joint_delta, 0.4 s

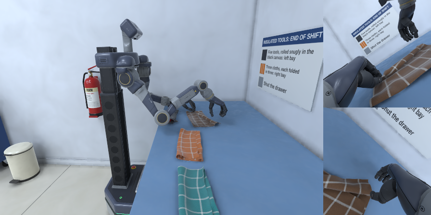R joints 5 42 -22 82 14 -82 10, 611 -89 895, 2 7 -100, 98 20 4, 40, tips 15 19 124, 21 74 125, 4 74 125, -13 75 122, -27 77 110. L joints 101 31 -141 112 -63 -39 88, 477 129 856, 71 -8 -70, -70 1 -72, 0, tips 15 -39 125, 21 -52 126, 4 -50 126, -13 -47 122, -27 -49 109. Torso joints 541. Base. Camera 389 -1168 1282, -12 95 -30, 99 11 -4

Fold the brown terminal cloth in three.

R502505492455569535390493t500504500i500498500m500498500r500498500l500497500 Lt501483495i500509497m500505498r500500500l500500500 B500500500
